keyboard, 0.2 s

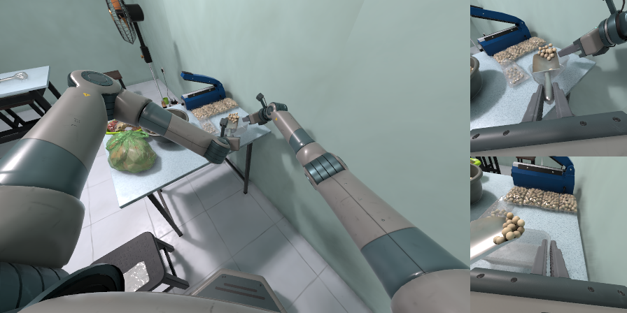R 59 543 783, -46 60 65, 82 0 57, 7. L -31 506 585, 11 52 85, 99 -4 -10, 21. Camera 606, 0 74 67, 100 0 0

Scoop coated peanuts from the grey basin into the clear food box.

L> d12 r6 w1 k5 e1 l4 x21
